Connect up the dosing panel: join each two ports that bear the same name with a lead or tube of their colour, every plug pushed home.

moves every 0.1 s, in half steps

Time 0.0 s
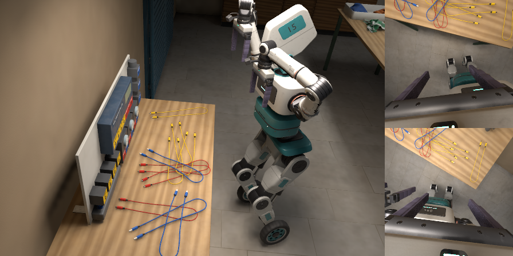C536 R579691676500600500470500596128e594660740 L601722619500600500470500596128e646672562

hold
R500494500 L500494500
R500482500e500482500 L500482500e500482500
R500466500e500464500 L500466500e500464500
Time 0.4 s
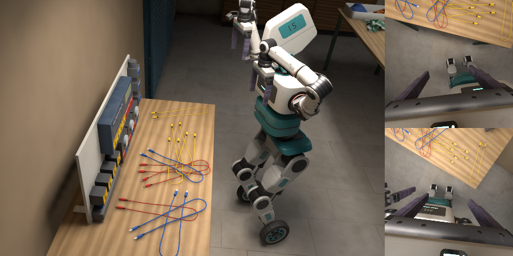C536 R579688676500600500470500595128e594658740 L601719619500600500470500596128e646671562

R500454500e501456498 L500454500e500456500
R500448500e504456495 L500448500e499456502
R500454500e501458496 L500454500e499458502
R500462500e497462501 L500462500e500460500
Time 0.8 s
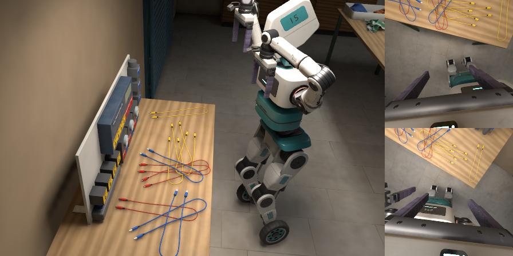C536 R579678676500600500470500595128e595649739 L601708619500600500470500596128e646661562

R500468500e496462505 L500468500e501462498
R500482500e497470508 L500482500e501472496
L500496500
hold
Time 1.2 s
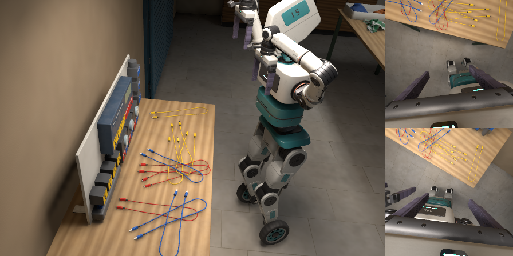C536 R579675676500600500470500596128e594643740 L601705619500600500470500596128e646655562

hold
hold
hold
B504500500
B515500500
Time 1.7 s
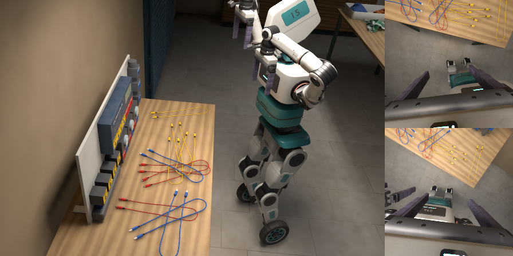C536 R579674676500600500470500596128e594643740 L601705619500600500470500596128e646655562

B530500500
B544500500
B553500500
B557500500
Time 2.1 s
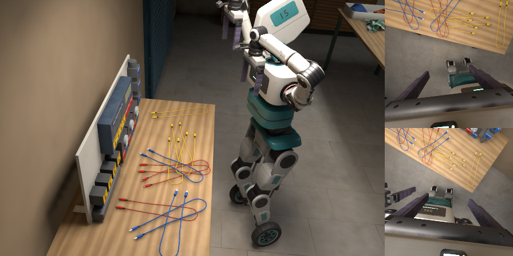C536 R565674671500600500470500596128e577643735 L587705615500600500470500596128e629655556

B556500500
B551500500
B543500500
B531500500
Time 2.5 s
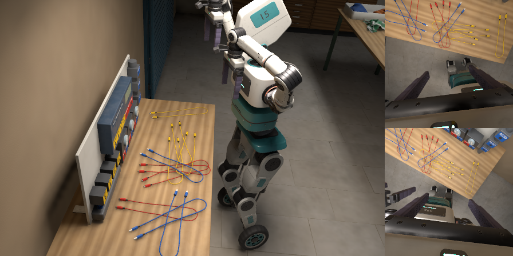C536 R539675663500600500470500596128e555643728 L561705607500600500470500595128e607655550

B516500500
B504500497
B499500488
B499500476
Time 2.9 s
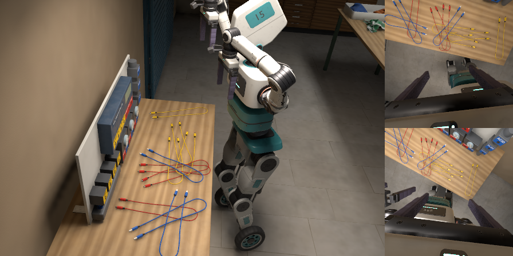C536 R536674663500600500471500596128e552643727 L557705606500600500471500596128e601655548

B500500463
B501500452
L499500502 B501500443
R501498503 B501500436
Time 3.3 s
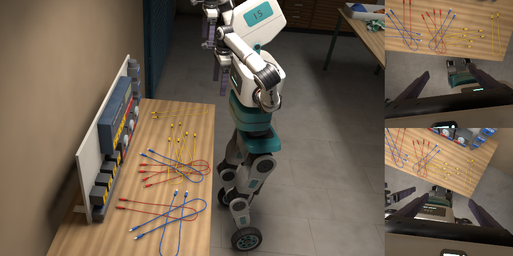C536 R537674674500600500486500599128e562643735 L550705615500600500486500599128e586655551

B501500430
R499500502 B501500427
B501500425
B501500426
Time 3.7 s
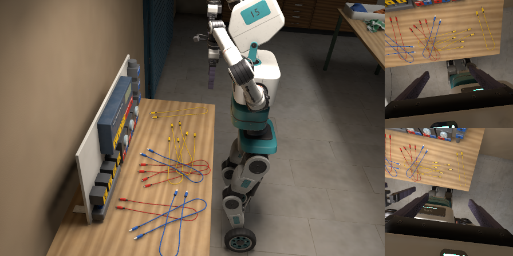C536 R542674691500600500508500600128e580643745 L541705630500600500508500600128e562655560

B501500430
B501500436
B501500443
B501500452
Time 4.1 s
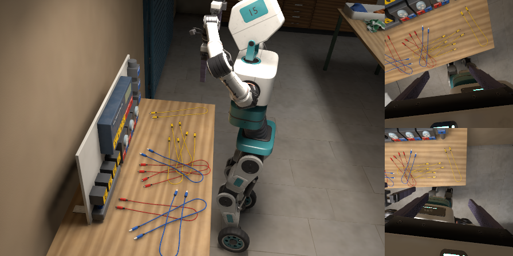C536 R548674703500600500526500597128e597643749 L537705643500600500526500597128e542655572

B500500463
B500500475
R501500498 B500500488
R499500497 L499500497
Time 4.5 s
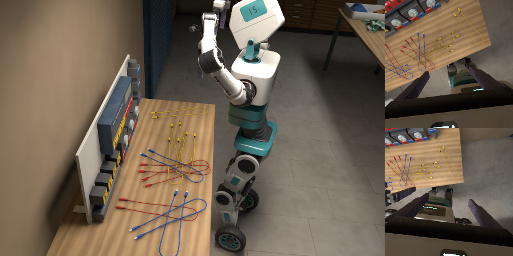C536 R553674709500600500536500593128e605643750 L535705651500600500536500593128e535655578

L499500497
hold
hold
hold
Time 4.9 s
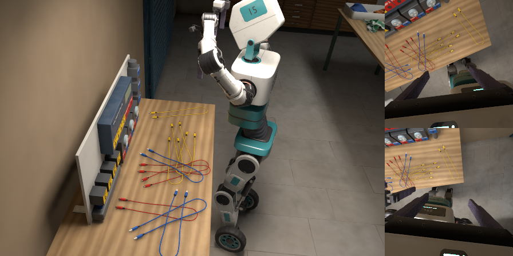C536 R553674709500600500536500593128e604643750 L535705651500600500536500593128e535655578

hold
L501502503501500498500
L504502506501500496500
L506504508504498495500
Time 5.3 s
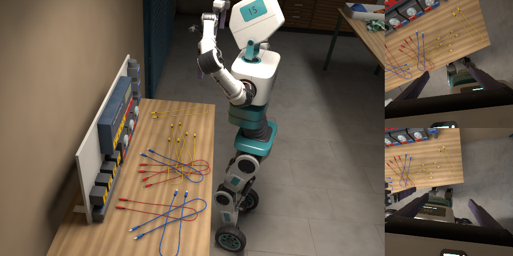C536 R553674709500600500536500593128e604643750 L536705651502600501535498593128e535655578

L509506511504496493500
L512508515505496491500e484510503
L515508520506496489500e479514506
L518508523507496485500e480516504
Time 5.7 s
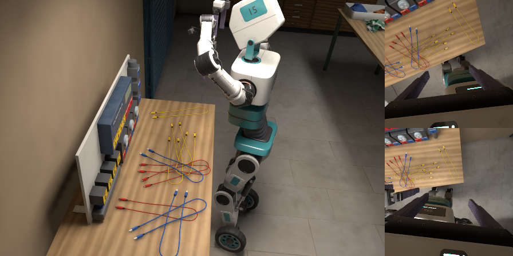C536 R553674709500600500536500593128e604643750 L538707654508600505532493594128e532657578

L522508524508496484500e478518503
L523506527510494482500e476520503
L526506530509492478500e474522502
L530504531511490474500e472526503
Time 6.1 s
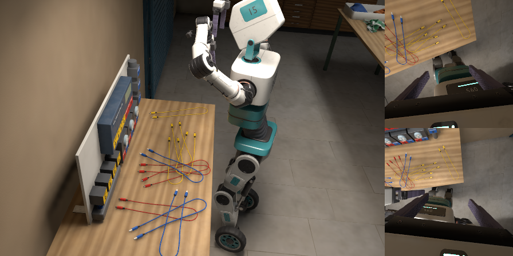C536 R553674709500600500536500593128e604643750 L544709661524596513525481595128e527661580

L532502532511488472500e470530503
L534498532509488472500e469532504
L535494535509486467500e470534507
L534490537509484465500e469540504
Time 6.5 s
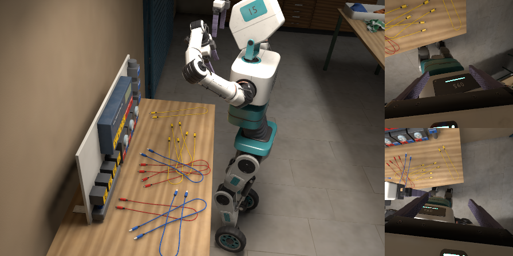C536 R553674709500600500536500593128e604643750 L552708669544587524509470595128e520668581

L534484537508484463500e468544502
L532478536508482458500e470546503
L530472535506480456500e470552501
L527466534505480453500e471556499
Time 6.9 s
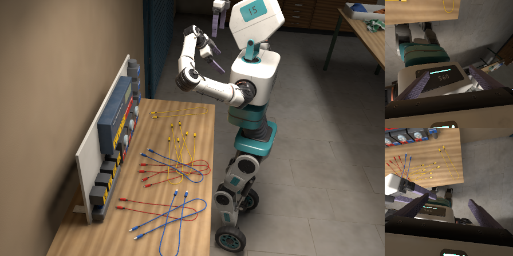C536 R553674709500600500536500593128e604643750 L559702677564568536485466593128e513678582

L520460534504478449500e473558497
L512454534501478446500e476560496
L503450530500478443500e480564497
L492446529498478442500e482566496
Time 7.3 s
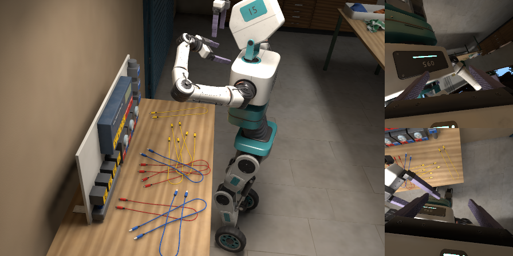C536 R553674709500600500536500593128e604643750 L560692684579537549457478587128e508692581

L482442528495478439500e485570495
L470442526492478434500e489570494
L457444522491478432500e495572490
L446444516492480430500e499576485
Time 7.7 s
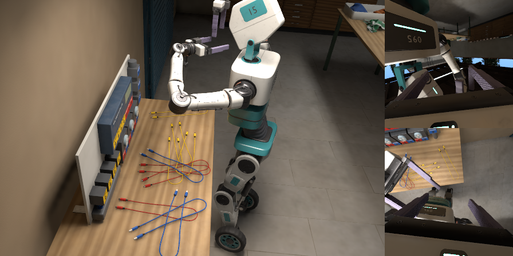C536 R553674709500600500536500593128e604643750 L553679689579500561439510579128e506707580

L441446506492484428500e506574483
L437446492496492429500e509572484
L438444477501498429500e515572482
L438446465502502429500e520572477
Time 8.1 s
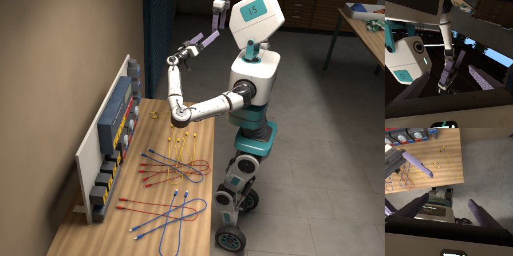C536 R553674709500600500536500593128e604643750 L539667686564461565451544575128e508723576

L432454458502504429500e526566473
L422464455502506429500e530564474
L414476455502506429500e536566474
L410488455502506429500
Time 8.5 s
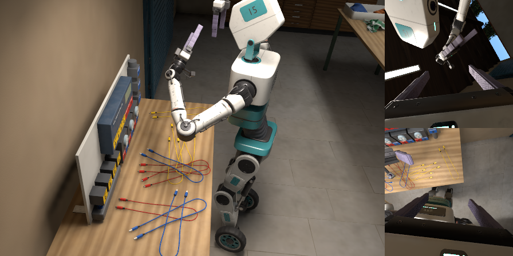C536 R553674709500600500536500593128e604643750 L521660676537431563483562577128e515737570

L408502455500508430500
L407516456500510430500
L408528459499510432500
L411542462499510434500e550538470
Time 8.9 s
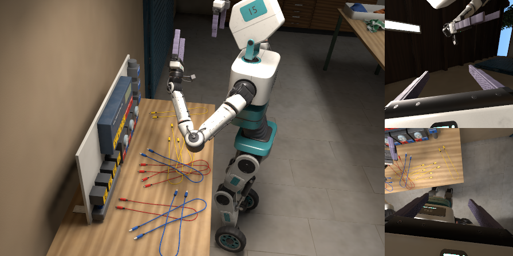C536 R553674709500600500536500593128e604643750 L501664666502422562522561576128e525746562

L419552465499512434500e554538472
L427562467499512434500e554530470
L435568472498514436500e554520470
L445574482498516436500e551516473
